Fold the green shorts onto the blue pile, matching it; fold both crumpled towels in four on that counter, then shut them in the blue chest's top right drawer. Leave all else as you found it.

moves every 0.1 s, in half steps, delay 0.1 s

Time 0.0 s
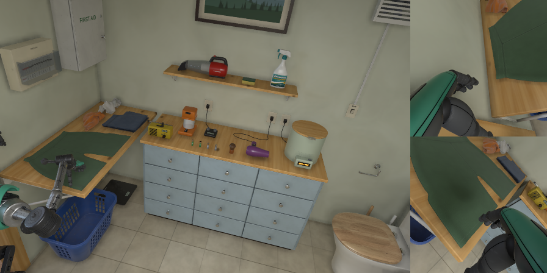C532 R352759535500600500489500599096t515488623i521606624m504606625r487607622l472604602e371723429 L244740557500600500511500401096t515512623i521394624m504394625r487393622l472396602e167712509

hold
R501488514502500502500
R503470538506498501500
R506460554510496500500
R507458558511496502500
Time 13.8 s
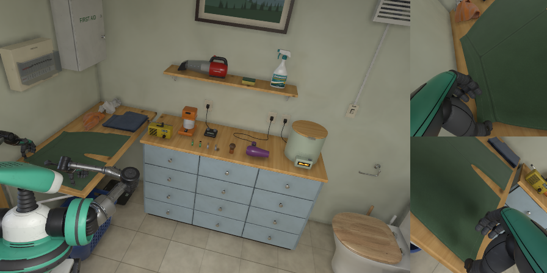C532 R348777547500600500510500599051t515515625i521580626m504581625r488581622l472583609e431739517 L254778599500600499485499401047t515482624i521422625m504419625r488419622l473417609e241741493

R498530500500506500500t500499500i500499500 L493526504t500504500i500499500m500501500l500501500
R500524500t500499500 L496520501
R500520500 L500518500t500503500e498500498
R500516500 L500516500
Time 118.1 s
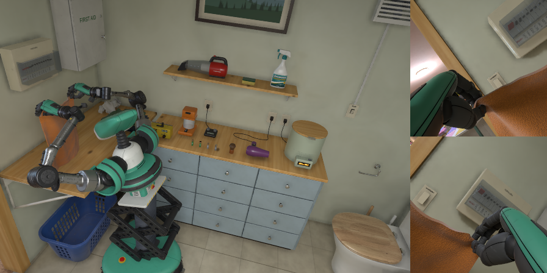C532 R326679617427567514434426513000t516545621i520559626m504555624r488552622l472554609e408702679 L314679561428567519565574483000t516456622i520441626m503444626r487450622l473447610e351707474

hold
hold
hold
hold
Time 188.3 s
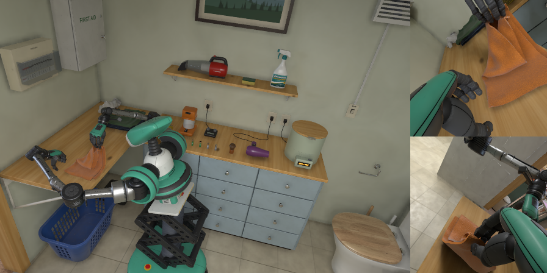C532 R366754605496599488475487404001t515540623i520557626m503555625r488550622l472552610e438737675 L318766566503598517482517403050t515486624i521421625m504420625r487420622l472418609e373744487

R513522538490500502500
R512522536490498502500
R508526535490500502500
R508530533490500502500
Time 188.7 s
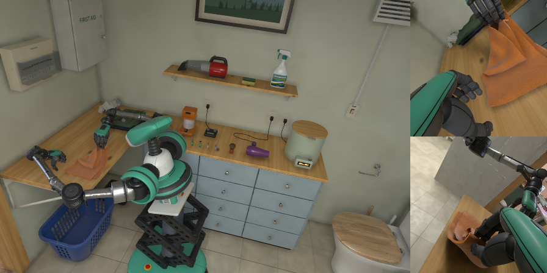C532 R368759613494598481475480405001t515540623i520557626m503555625r488550622l472552610e445742679 L318766565503598517482518403050t515486624i521421625m504420625r487420622l472418609e373744487

R508532533490500502500
R507536531488500503500
R507538531488500503500
R509540529488500503500
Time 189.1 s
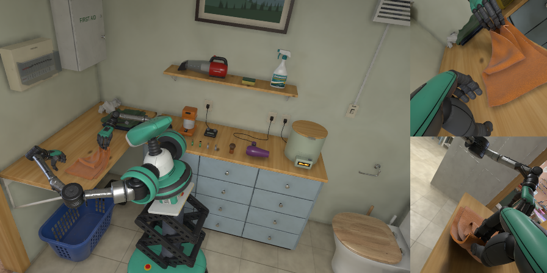C532 R369768620492595471476470408001t515540623i520557626m503555625r488550622l472552610e452748682 L318766565503598517482518403050t515486624i521421625m504420625r487420622l472418609e373744487

R506540527490500502500e528512508
R505538523490500502500
R505534521490500502500
R504528518494500501500
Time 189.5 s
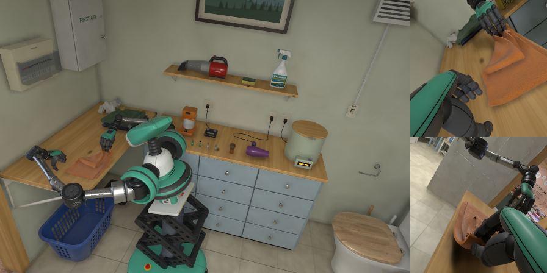C532 R370776625491593464476463410001t515540623i520557626m503556625r488550622l472552610e457751683 L318766565503598517482518403050t515486624i521421625m504420625r487420622l472418609e373744487

R503522514
R503520512
R502518510
hold
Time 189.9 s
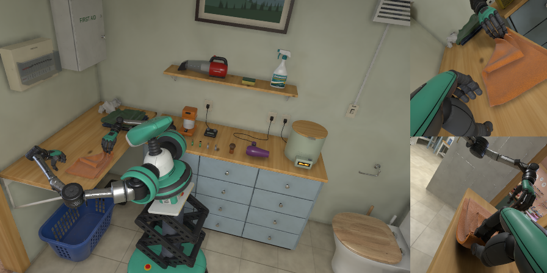C532 R371780627490593464476463410001t515540623i520557626m503556625r488550622l472552610e459752683 L318766565503598517482517403050t515486624i521421625m504420625r487420622l472418609e373744487

R502502502
hold
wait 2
R500498500502500500500t502511496i500490496m501497499r500502500l500502500
Rt501501499i500497498m501501500r500507500l500505500
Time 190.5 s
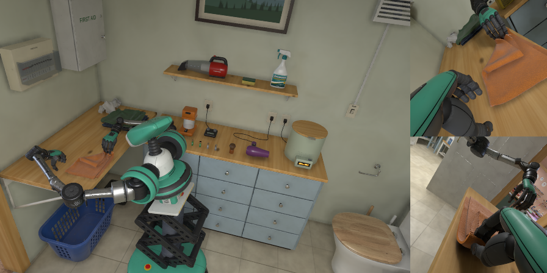C532 R371781628491593465476463410001t515540623i521557626m504556625r488550622l472552610e459752684 L318766565503598517482517403050t515486624i521421625m504420625r487420622l472418609e373744487

R500498500502500500500t500496501i500501499m500503500r500508500l500509500
R500498502504500499500t500491501i500505499m500507500r500508500l500511500
Rt500493501i500504500m500504500l500506500
R500498502502500500500t500491500i500507500m500506500r500507500l500507500
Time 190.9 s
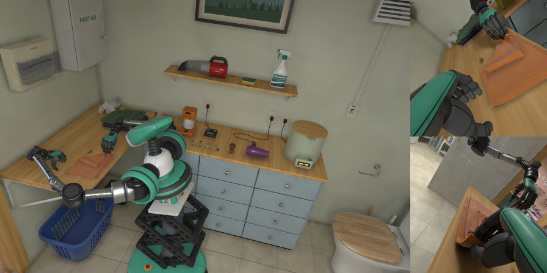C532 R371780628491594467476465409011t515534624i521560625m504561625r488559621l473562610e459752683 L318766565503598517482517403050t515486624i521421625m504420625r487420622l472418609e373744487

R503496503504500499500t500497500i500503500m500502500r500504500l500503500
R503496503t500495500i500505500m500505500r500507500l500506500
R501496504504500499500t500498500i500503500m500503500r500504500l500503500
R501498504t500495500i500505500m500506500r500506500l500506500
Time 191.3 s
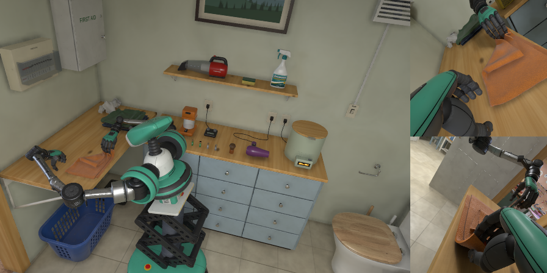C532 R371780629492595469476468408024t515527624i521566625m504566625r488567622l473569610e459751684 L318766565503598517482517403050t515486624i521421625m504420625r487420622l472418609e373744487

R501496504502500500500t500498500i500502500m500503500r500502500l500502500
R504494509504500499500t500495500i500504500m500504500r500504500l500504500
R505490513506500499500t500497500
R504488516506500499500t500496500i500504500m500503500r500504500l500504500
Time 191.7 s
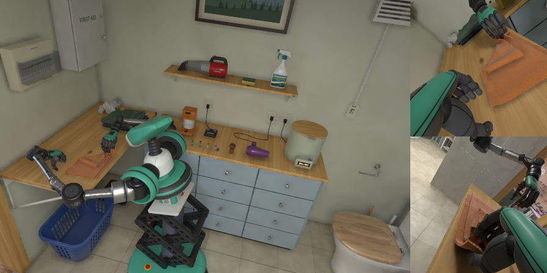C532 R372779630492595471476470408032t515524624i521570625m504570625r488571622l473573610e459751684 L318766565503598517482517403050t515486624i521421625m504420625r487420622l472418609e373744487

R504484519506500499500m500503500
R504482518506500499500t500497500i500503500m500503500r500503500l500503500
R505480511508500498500t500497500m500503500
R504476499510500498500i500502500r500502500l500502500 L506498501496500501500
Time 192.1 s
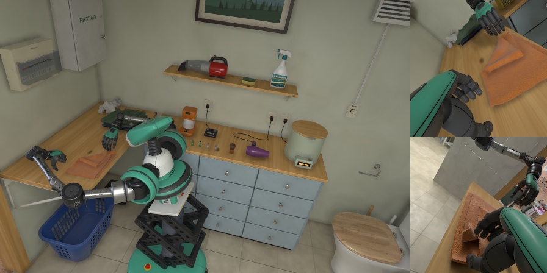C532 R372776634493597476475475406039t515520624i521574625m504574625r488575622l473576610e459749684 L318766565503598517482517403050t515486624i521421625m504420625r487420622l472418609e373744487

R506472488513500495500t500497500i500502500m500502500r500503500l500503500 L513496503492500502500
R510466479515500494500i500502500r500502500 L522496505492500502500
R514462472516500496500t500497500i500503500m500502500r500502500l500502500e489474498 L530494507492500502500
R518456463516500496500m500502500 L539492508492500502500
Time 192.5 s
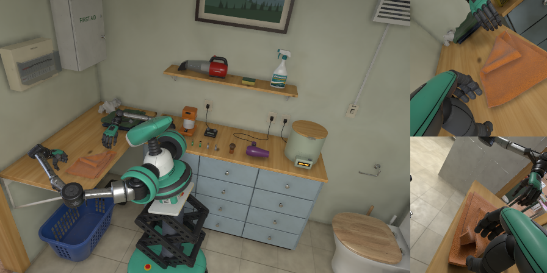C532 R375768631496599487475486404045t514517624i521577625m504577625r488577622l472580610e457745683 L322765566502599511481512402050t515486624i521421625m504420625r487420622l472418609e373743485

R523450456516500496500t501497500i500502500m500503500r500503500l500502500 L543492509492500502500
R523446448516500496500r500502500 L545492510492500502500
R523450448515500494500t500499500i500501500 L543492511494500499500
R515468466 L528494506496500499500
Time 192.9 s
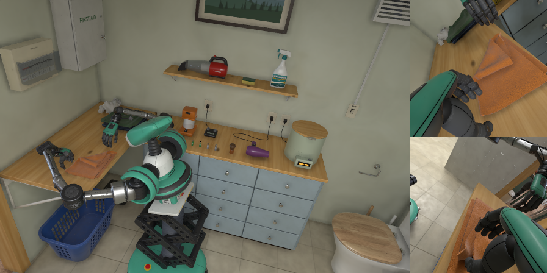C532 R379757621499600499474499403050t515514624i521579625m504580625r488580622l472581610e452739682 L332764568501600506482506402050t515486624i521421625m504420625r487420622l472418609e374742482

hold
hold
hold
hold
